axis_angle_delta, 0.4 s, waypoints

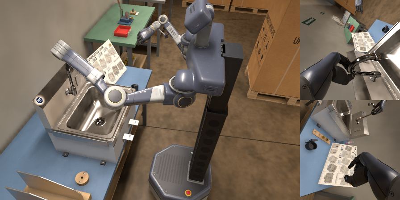R 460 -484 1072, 54 -19 -82, 47 88 10, 12, tips 15 28 124, 15 67 126, 7 43 74, -10 40 66, -22 39 60. L 685 126 1236, 41 -5 -91, -7 99 -9, 7, tips 15 -35 124, 24 -57 125, 6 -56 125, -10 -43 56, -22 -42 51. Base. Camera 68 975 1927, 15 -71 -69, -97 -22 2

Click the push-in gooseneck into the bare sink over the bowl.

right position: 0.0 0.0 0.0; thumb: 0.0 0.0 0.0; index: 0.0 -0.1 0.0; middle: 0.0 0.0 0.0; ring: 0.0 0.0 -0.1; little: 0.0 0.0 0.0
left position: -0.1 0.0 -0.4; rotation: -0.01 0.87 -0.49 0.1; gripper: 0.0; thumb: 0.3 -2.3 -0.9; index: -0.3 1.5 -0.6; middle: 0.0 1.0 -0.5; ring: 0.0 0.0 0.0; little: 0.0 0.0 0.0
base: 0.0 0.0 0.0
